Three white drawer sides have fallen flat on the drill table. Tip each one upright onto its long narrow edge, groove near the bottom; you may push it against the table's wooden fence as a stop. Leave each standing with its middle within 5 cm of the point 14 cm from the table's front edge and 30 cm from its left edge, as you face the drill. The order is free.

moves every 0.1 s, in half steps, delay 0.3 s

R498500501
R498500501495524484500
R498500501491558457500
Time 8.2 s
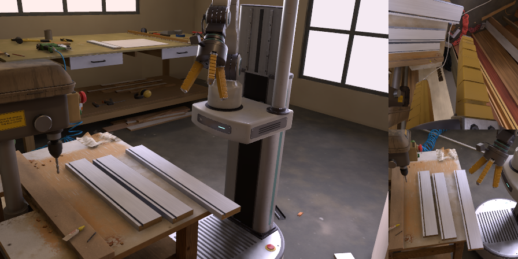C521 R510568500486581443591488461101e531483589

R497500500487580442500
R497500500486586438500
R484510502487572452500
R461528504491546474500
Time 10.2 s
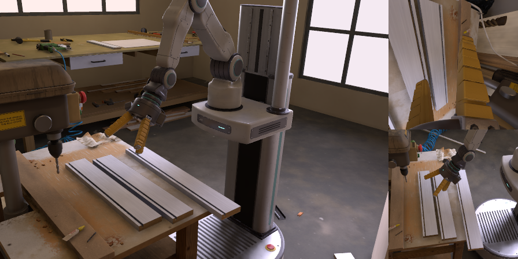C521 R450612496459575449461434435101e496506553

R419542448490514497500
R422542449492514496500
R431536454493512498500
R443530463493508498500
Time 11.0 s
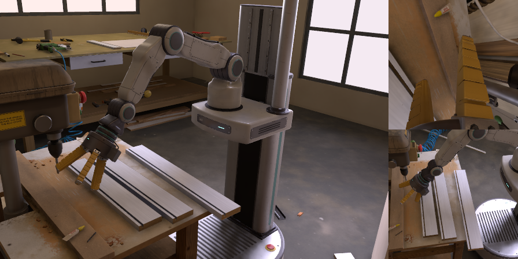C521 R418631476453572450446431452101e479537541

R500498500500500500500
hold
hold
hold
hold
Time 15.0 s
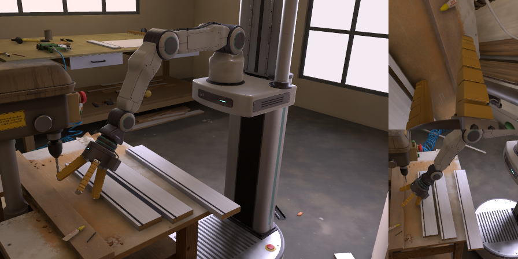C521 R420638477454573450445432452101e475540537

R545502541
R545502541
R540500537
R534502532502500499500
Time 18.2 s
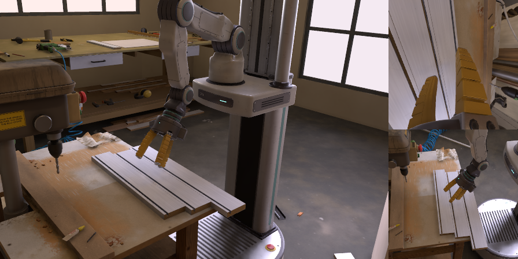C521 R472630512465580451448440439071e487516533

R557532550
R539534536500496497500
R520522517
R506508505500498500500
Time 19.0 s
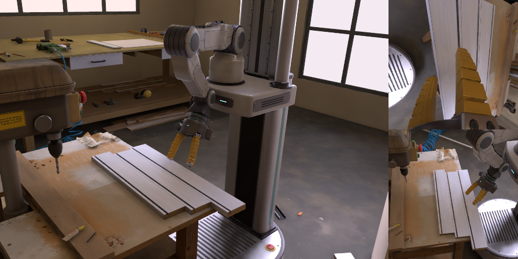C521 R494639530472582451450444434071e491536525

R497500500
hold
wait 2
R500518503
R501536502
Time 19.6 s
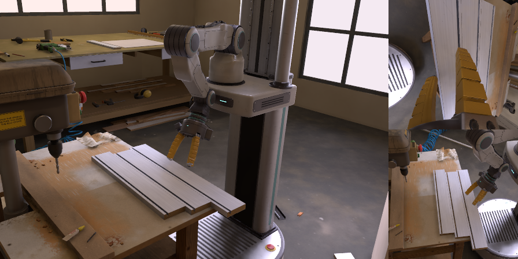C521 R494639530472582451451444434071e491536525

R496538498498500501500
R491532494495500504500
R486526491494502505500
R484518489492502503500
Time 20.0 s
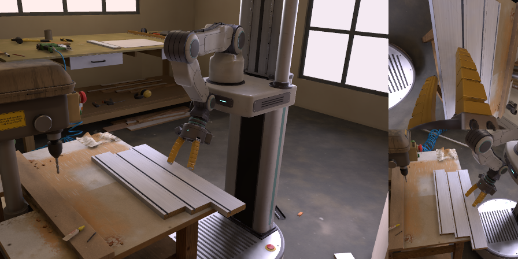C521 R494644530472582450451443434071e491540525

R488510491
R495510494498500501460
R501508494499500498490
R504506495500500497490
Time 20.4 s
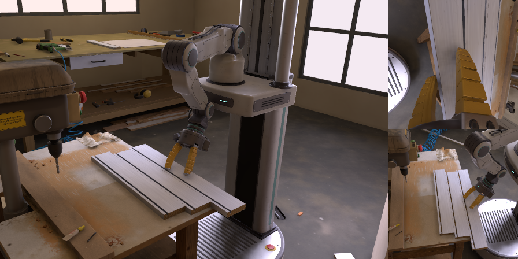C521 R492648528468579447452438437070e490547526

R504506495501500494490
R504504495
R505504494501502494490
R507504492501502494490
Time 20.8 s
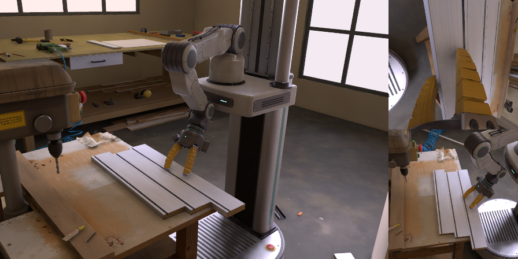C521 R491648528468578446453437437069e489548526

R507502492500504493490
R507500492500504493490
R508496491498504491490
R508494491498506491490
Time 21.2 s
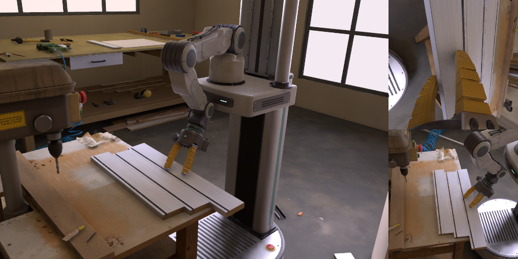C521 R490647528467578446453437438062e489548526

R507494492498506491490
R507492492498506491490
R505490494498506491490
R505488494498506491490
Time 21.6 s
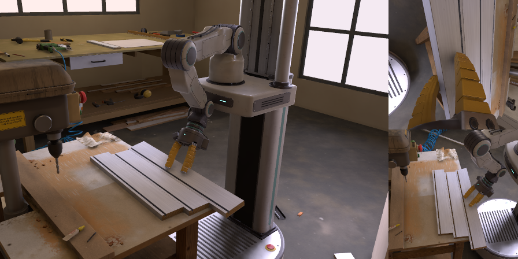C521 R491646528468578446449438440054e489546526

R505488496497506492490
R503486498497506492490
R502484499498508494490
R502482499498508494461
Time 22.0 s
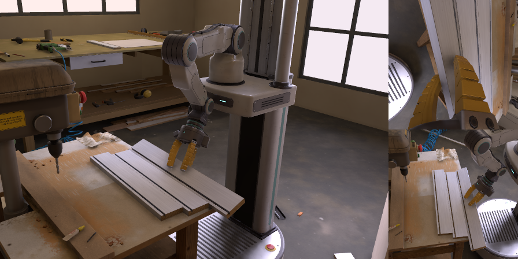C521 R491643527469578447444439443043e490543525

R499480496501508492500
R492480493507506490492
R490486493515506486500
R487490492522506483500
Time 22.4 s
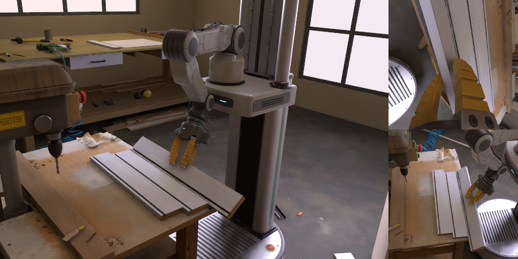C521 R491640527469579447439441447031e490539525

R487490492528506481500
R485490494528506481500
R485492494528504481500
R487494492528502481490
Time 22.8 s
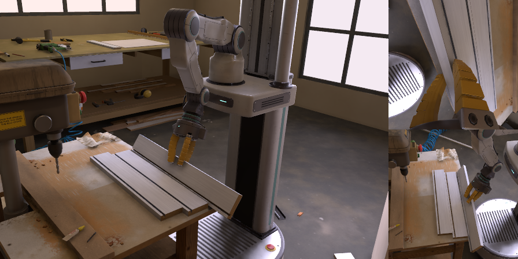C521 R489637525476588459431455443028e491525527

R487494492528502481490
R488494494527502482490
R493494498517500490500
R498496501505500496490
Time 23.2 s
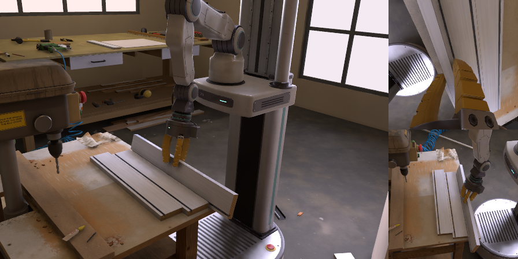C521 R486636522488597480424478438028e492511531

R500498503500500500490
R500498503500500500490
R500496503500500500490
R500496503500500500490
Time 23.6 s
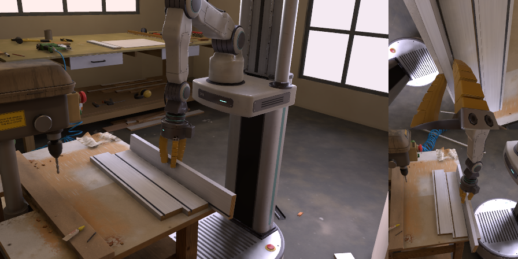C521 R485636522494599491423489437026e492509532

R498498501500500500490
hold
hold
R500480503
R497464502
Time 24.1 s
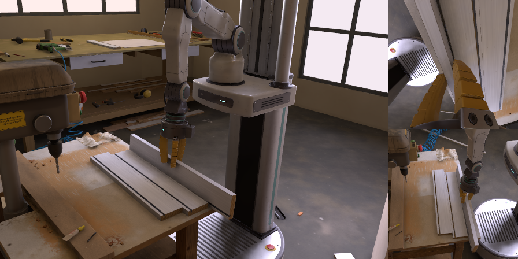C521 R485636522494599491423490437025e491509532

R477454490
R453454477500502500500
R427470465500504500500
R406490460500504500500
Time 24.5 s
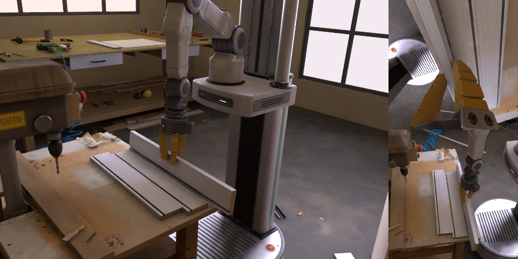C521 R484631522494599491423490437025e492505534

R398498456
R398498456500502503500
R398498456500500503500
R402500458
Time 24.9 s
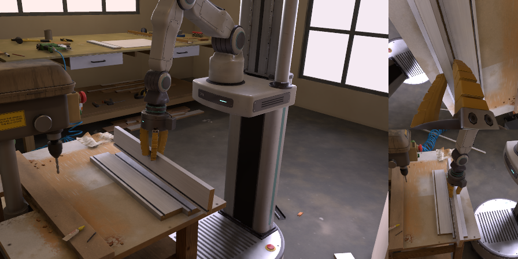C521 R467626514494600492422490439025e487503538

R423514467
R450530477498498501500
R477534490
R493526498
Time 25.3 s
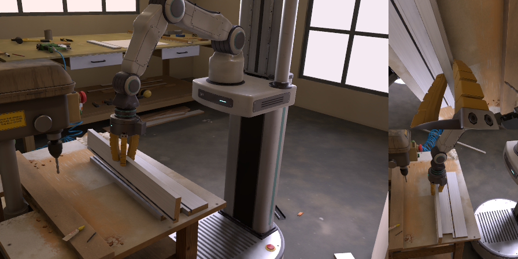C521 R446627504493600493422490438025e479513540

R500512500
R500500500498500501500
hold
hold
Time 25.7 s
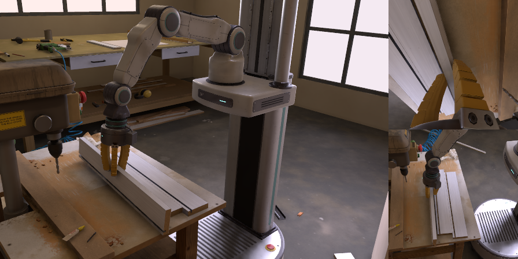C521 R441634502493599493422490438025e476523539

hold
hold
hold
R502496503
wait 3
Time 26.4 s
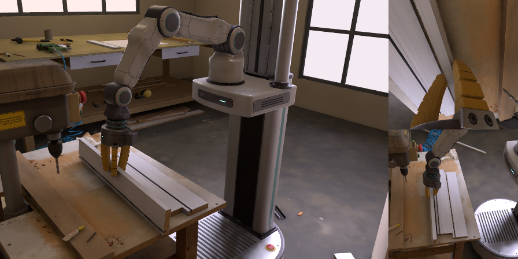C521 R441634502493599492423489438025e476523539

R514496515
R530496527500498500500
R543496538
R549500546502496499490
R499500498500500500490
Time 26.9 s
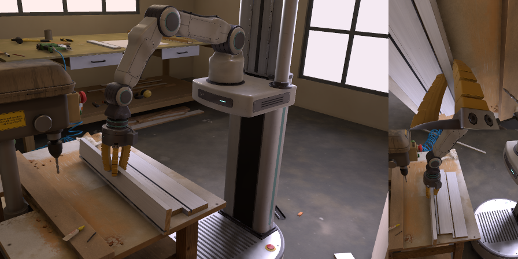C521 R442634503493599492422489438025e476522539

R498494497500500500490
R499494498500500500500
hold
hold
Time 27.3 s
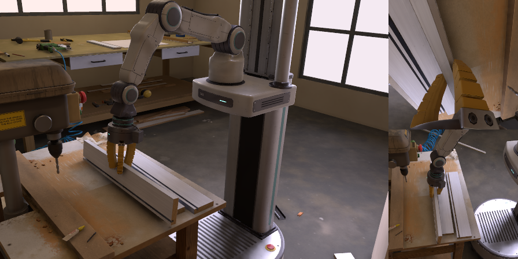C521 R445634505492599491423488437025e477519539

R503500508
R507504512502500499500
R512502516
R519502518
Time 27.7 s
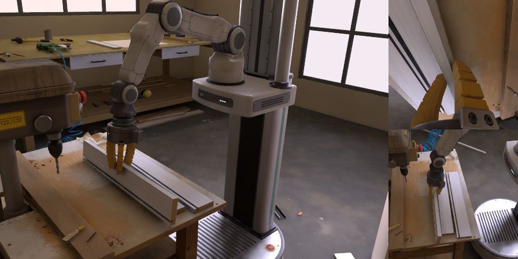C521 R445634505492599491423488437025e477519539

R525506524503498498490
R530512530505496496490
R536516535505498496490
R532510529502498499490
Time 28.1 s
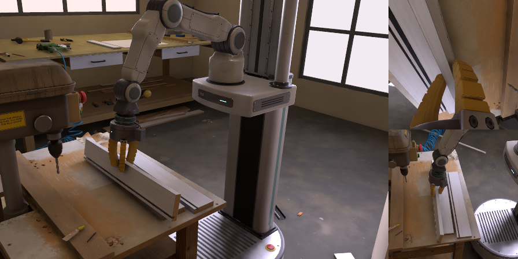C521 R447632507491599490423487438027e477517540

R534510532503498498490
R536508535505498496500
R535508534
R529508528505496496500
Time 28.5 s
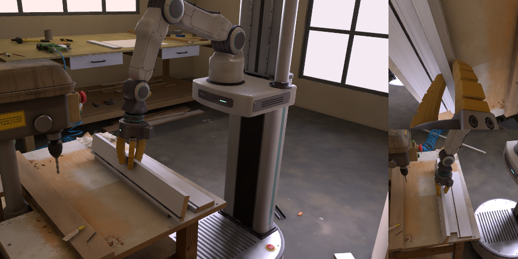C521 R453633512491599490424486436027e478514540

R522508523
R517508520
hold
hold
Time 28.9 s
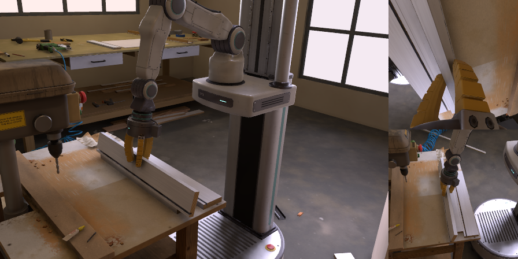C521 R458633517491599490425486435027e479511540

hold
R508506511
R510504513
R512504516
R511502514
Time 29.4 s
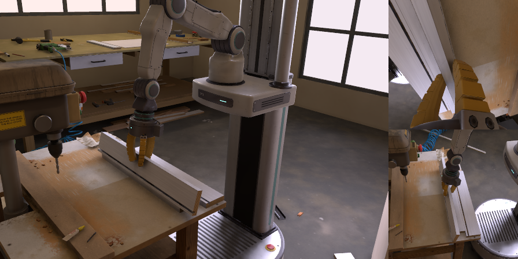C521 R459633518491599490426487434027e480510541

R511502514
R508502511
hold
R505502506503498498500
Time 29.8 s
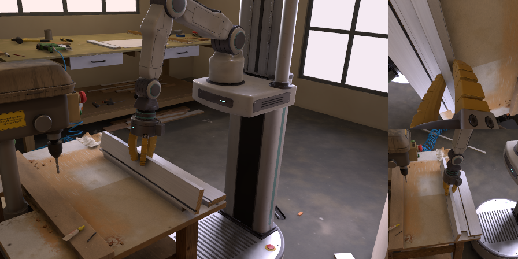C521 R461633519491599491426487434026e480510541

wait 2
R509502508
R511502512
R512500513
R508500511
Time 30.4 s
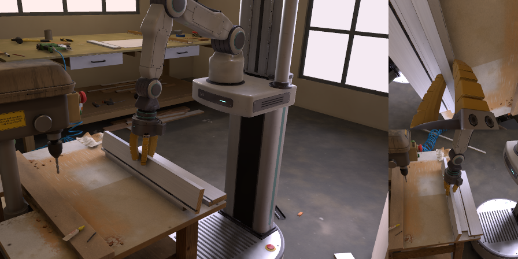C521 R461633520492599491425488435026e480509541

R506496508
R504492505
R500486500
R495482496500500500490
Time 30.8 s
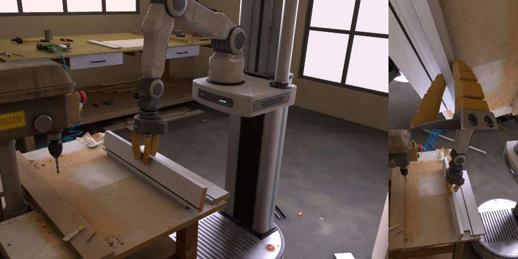C521 R463633521492599491426488434026e480509541

R494486495500500500500
R497492500
hold
hold
